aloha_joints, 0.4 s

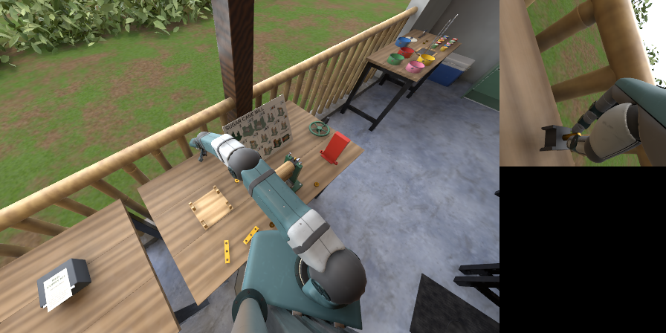R joints -50 78 47 13 -32, 563 596 834, 34 -9 -94, 26 97 0, 0, tips 15 37 124, 17 55 126, 7 44 64. Torso joints 690. Base. Head 12 57. Camera 9 189 1628, 53 12 -84, 22 -98 0
[-0.877, 1.363, 0.817, 0.235, -0.556, 0.00, 0.015, 0.037, 0.124, 0.017, 0.055, 0.126, 0.007, 0.044, 0.064, 0.690, 0.000, 0.000, 0.000, 0.218, 0.999]

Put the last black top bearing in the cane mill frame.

[-0.953, 1.078, 1.253, 0.081, -0.555, 0.00, 0.017, 0.046, 0.121, 0.018, 0.045, 0.122, 0.007, 0.045, 0.063, 0.690, 0.000, 0.000, 0.000, 0.219, 0.999]
